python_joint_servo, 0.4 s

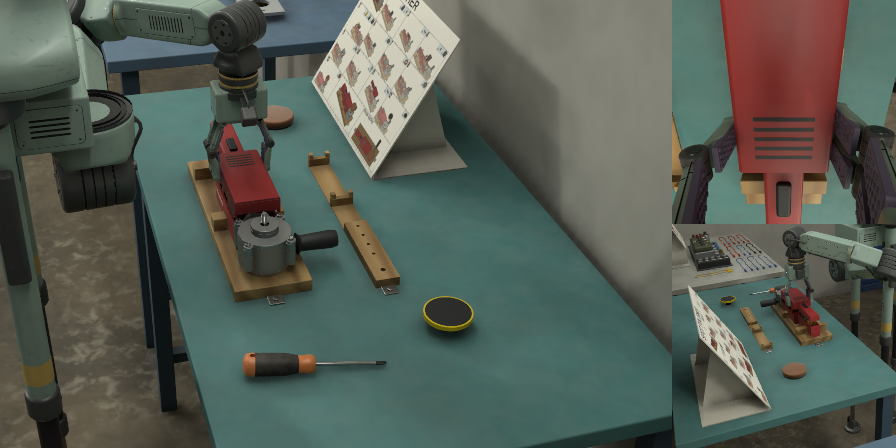R joints -94 103 58 140 57 99 38, 470 86 107, 0 0 -100, -100 1 0, 73. Torso joints 619. Base. Camera 154 -1377 974, 26 79 -55, 95 -30 3
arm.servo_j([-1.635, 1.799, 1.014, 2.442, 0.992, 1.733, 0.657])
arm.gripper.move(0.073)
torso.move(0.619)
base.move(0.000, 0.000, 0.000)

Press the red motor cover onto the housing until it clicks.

arm.servo_j([-1.636, 1.788, 1.037, 2.458, 1.015, 1.721, 0.652])
arm.gripper.move(0.061)
